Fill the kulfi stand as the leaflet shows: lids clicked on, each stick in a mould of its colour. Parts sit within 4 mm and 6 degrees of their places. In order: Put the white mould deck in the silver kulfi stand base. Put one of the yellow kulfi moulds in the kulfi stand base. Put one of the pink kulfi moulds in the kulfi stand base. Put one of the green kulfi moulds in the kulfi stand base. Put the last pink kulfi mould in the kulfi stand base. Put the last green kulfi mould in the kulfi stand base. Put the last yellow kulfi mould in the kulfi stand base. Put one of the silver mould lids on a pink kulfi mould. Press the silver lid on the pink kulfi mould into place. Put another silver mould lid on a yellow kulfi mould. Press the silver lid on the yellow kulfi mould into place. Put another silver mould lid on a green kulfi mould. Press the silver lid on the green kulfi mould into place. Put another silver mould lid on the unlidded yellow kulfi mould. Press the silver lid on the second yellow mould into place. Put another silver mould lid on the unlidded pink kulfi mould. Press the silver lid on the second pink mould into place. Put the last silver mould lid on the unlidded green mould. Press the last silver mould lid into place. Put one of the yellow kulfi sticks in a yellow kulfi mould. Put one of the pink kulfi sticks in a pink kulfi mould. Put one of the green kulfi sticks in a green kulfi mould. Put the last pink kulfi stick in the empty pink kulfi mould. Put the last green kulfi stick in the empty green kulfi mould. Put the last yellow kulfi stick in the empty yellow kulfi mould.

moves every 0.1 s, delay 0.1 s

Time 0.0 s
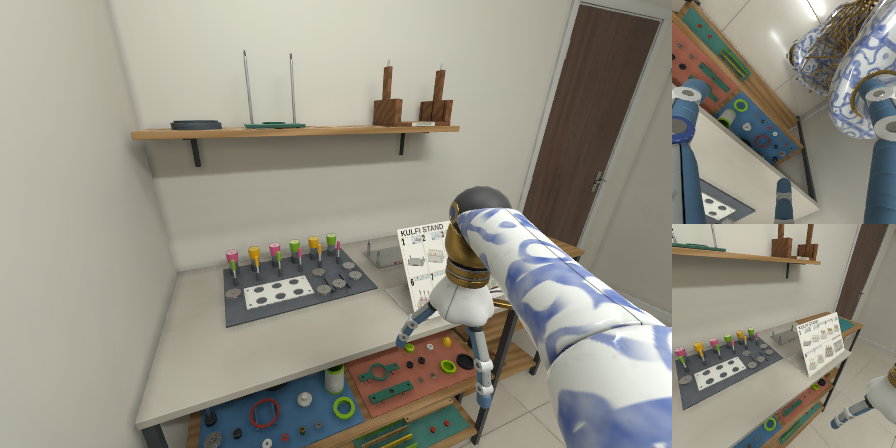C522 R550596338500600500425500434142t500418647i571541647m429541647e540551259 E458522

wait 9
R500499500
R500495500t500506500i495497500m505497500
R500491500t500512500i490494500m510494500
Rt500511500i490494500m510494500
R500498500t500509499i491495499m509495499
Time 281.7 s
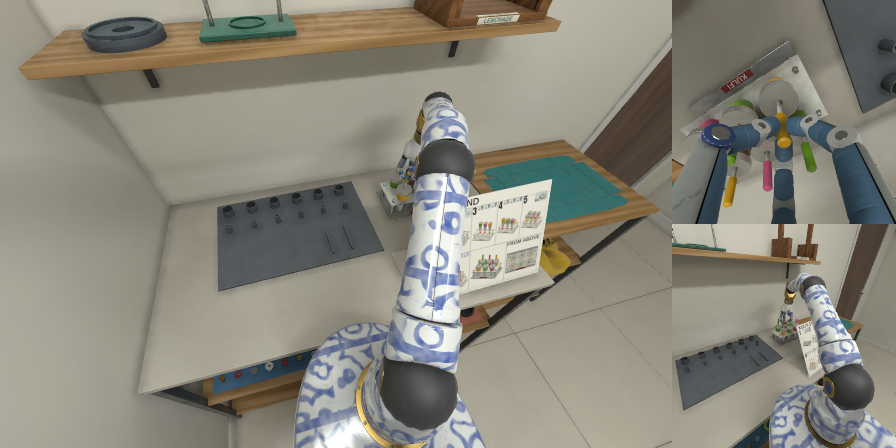C550 R561651427493599512432486572008t500488645i509505646m488507646e546576341 E486550

R500504500
hold
hold
hold
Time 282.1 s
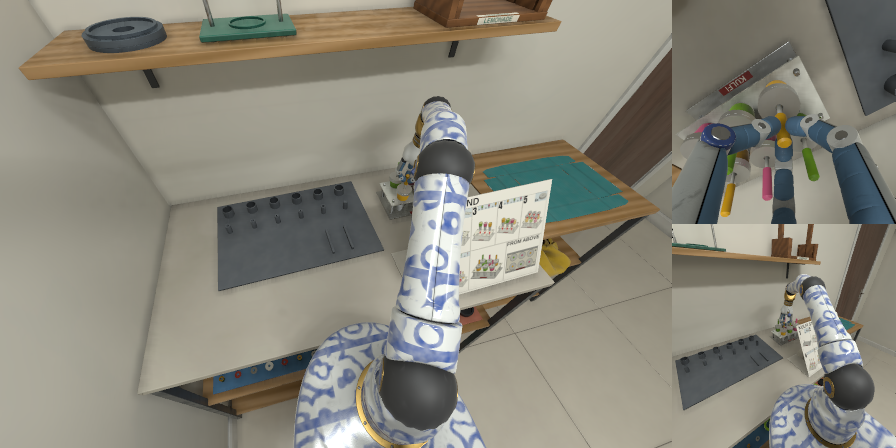C550 R561653427493599512432486572008t500488645i509505646m488507646e546577341 E486550

Rt500506497i493496496m508495495
R500499500t500503499i497498499m504498499
Rt500499500i501500500m499500500
Rt500499500i501501500m499501500
Rt500498500i501501500m499501500
Rt500498500i502501500m498501500
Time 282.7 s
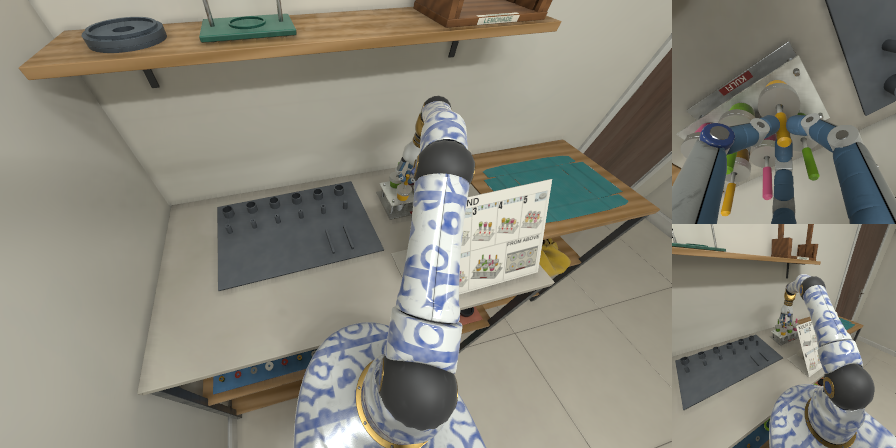C550 R561653427493599512432486572011t500486646i511506646m487507646e546577341 E486550

Rt500496500i503502500m497502500
R500498500t500499500m499501500
R500489500t500493500i508505500m494503500
R500477499t500488500i512507500m490506500
R500468490499500499500t500483500i515509500m485508500
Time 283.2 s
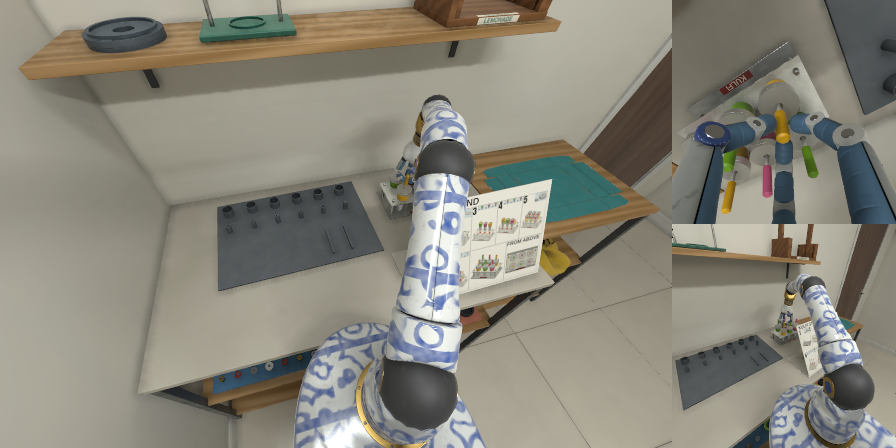C550 R561651427493599512432486572019t500482646i514508646m484509646e546576341 E486550

R501464480498500499500t500484500i515509500m486508500
R502464471497500499500
R503466464497500498500
R503468461497500498500
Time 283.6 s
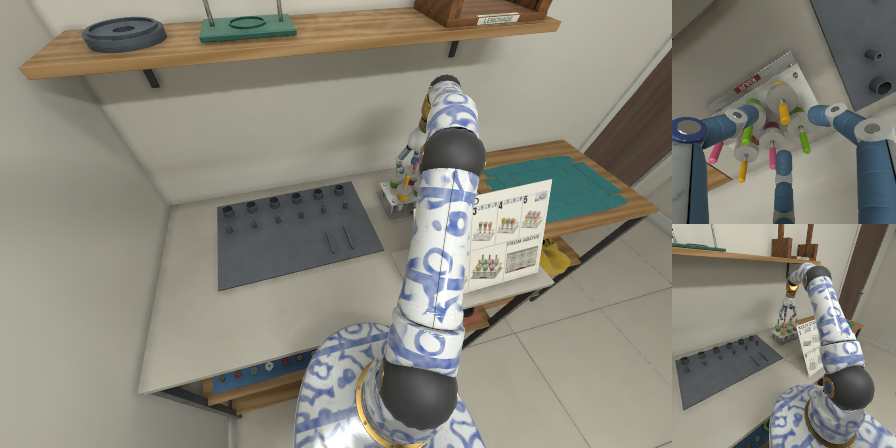C550 R562636419494599510432489572056t500463646i531518646m469518646e544566334 E486550

R502468460496500498500
R503468461496500498500
R503468461496500499500
R503468460496500499500
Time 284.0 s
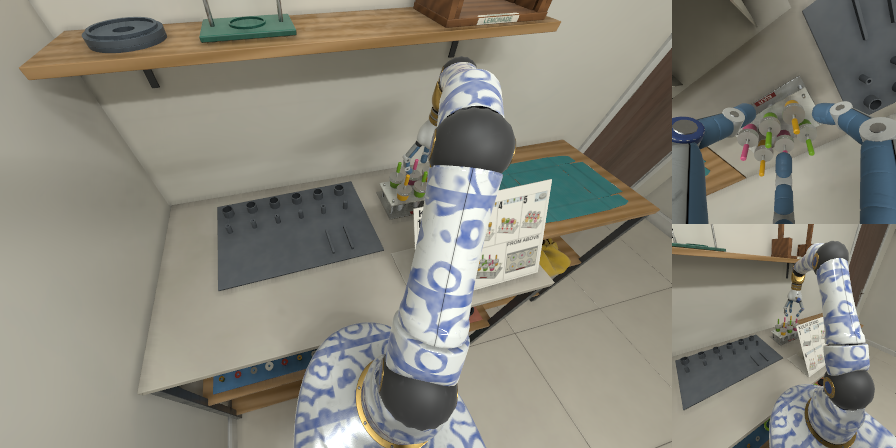C550 R563623402497600506431493572060t500462646i533519646m467519646e542552320 E486550

R503469460496499498500
R503471464496499498500
R502473467
R502479474
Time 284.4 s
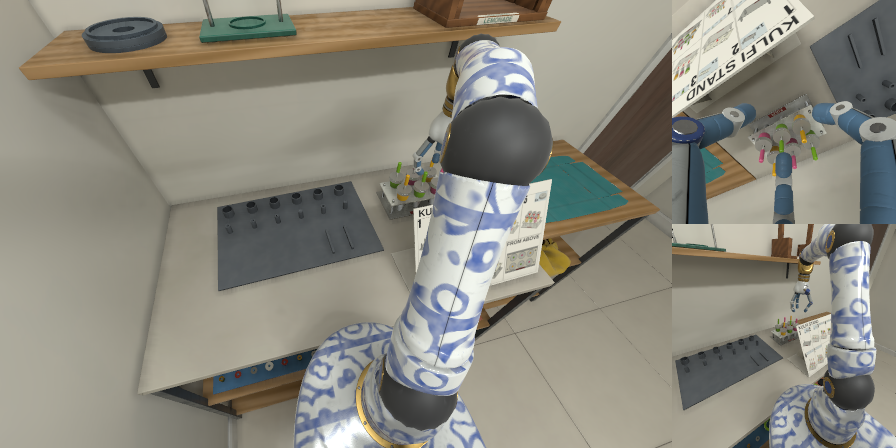C550 R564610385500600502431498572060t500462646i533519646m467519646e539543307 E486550

R502485481498500500500
R501492490
R501497497
hold
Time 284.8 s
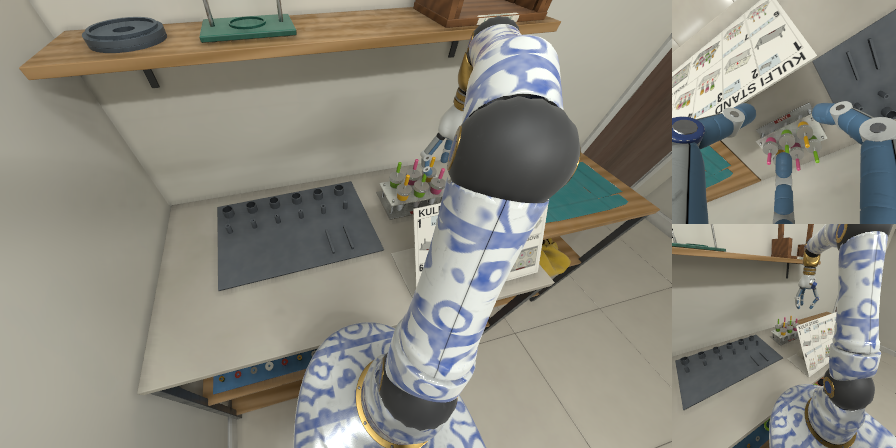C550 R564603377500600500431500572060t500462646i533519646m467519646e538539300 E486550

hold
hold
hold
hold
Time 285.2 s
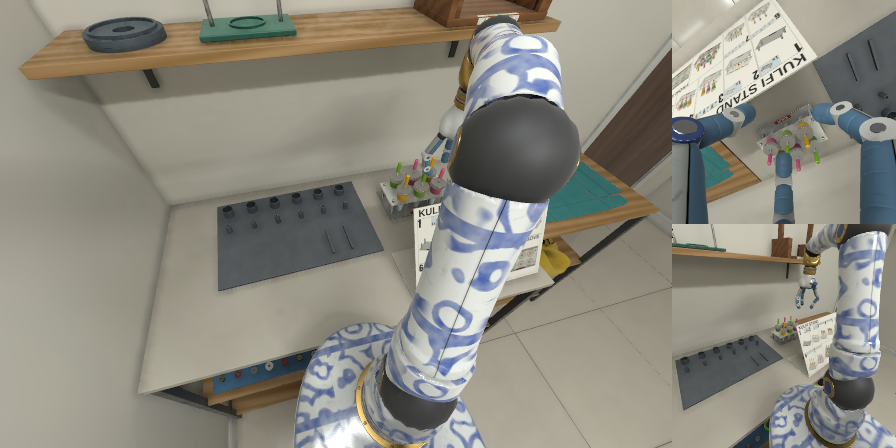C550 R565603377500600500431500572060t500462646i533519646m467519646e538539300 E486550

hold
hold
hold
hold
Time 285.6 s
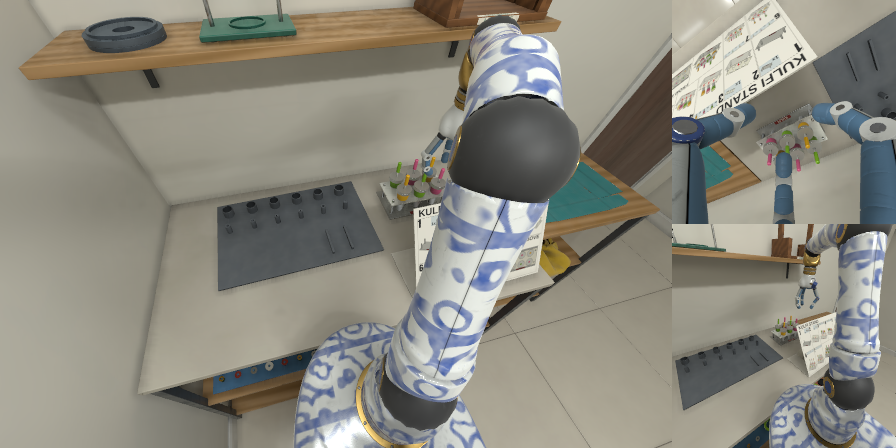C550 R565603377500600500431500572060t500462646i533519646m467519646e538539300 E486550

done
